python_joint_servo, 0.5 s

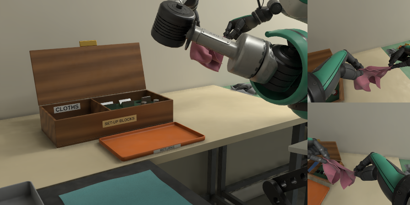R joints 105 54 -71 109 88 -56 75, 546 -51 299, 0 72 -69, 100 0 0, 0, tips 15 40 125, 24 49 125, 6 49 125, -10 43 56, -22 42 51. L joints 134 52 -97 100 102 -59 63, 559 93 331, 0 -54 -84, -100 0 0, 0, tips 14 -35 126, 23 -49 125, 5 -51 127, -10 -43 56, -22 -41 51. Torso joints 202. Base. Camera -514 946 434, 82 -50 -27, -52 -85 -1
right.servo_j([1.836, 0.950, -1.242, 1.903, 1.528, -0.969, 1.312])
right.gripper.move(0.000)
right.move_thumb(0.015, 0.040, 0.125)
right.move_index(0.024, 0.049, 0.125)
right.move_middle(0.006, 0.049, 0.125)
right.move_ring(-0.010, 0.043, 0.056)
right.move_little(-0.022, 0.042, 0.051)
left.servo_j([2.344, 0.904, -1.701, 1.741, 1.777, -1.031, 1.104])
left.gripper.move(0.000)
left.move_thumb(0.014, -0.035, 0.126)
left.move_index(0.023, -0.049, 0.125)
left.move_middle(0.005, -0.051, 0.127)
left.move_ring(-0.010, -0.043, 0.056)
left.move_little(-0.022, -0.041, 0.051)
torso.move(0.202)
base.move(0.000, 0.000, 0.000)

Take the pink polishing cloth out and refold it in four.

right.servo_j([2.030, 0.774, -1.254, 1.729, 1.536, -1.282, 1.215])
right.move_thumb(0.017, 0.060, 0.118)
right.move_index(0.021, 0.039, 0.121)
right.move_middle(0.005, 0.041, 0.121)
right.move_ring(-0.011, 0.042, 0.056)
right.move_little(-0.021, 0.041, 0.051)
left.servo_j([2.261, 1.019, -1.726, 1.841, 1.805, -0.800, 1.146])
left.move_thumb(0.017, -0.057, 0.118)
left.move_index(0.021, -0.043, 0.122)
left.move_middle(0.005, -0.040, 0.121)
left.move_ring(-0.011, -0.043, 0.056)
left.move_little(-0.021, -0.041, 0.051)
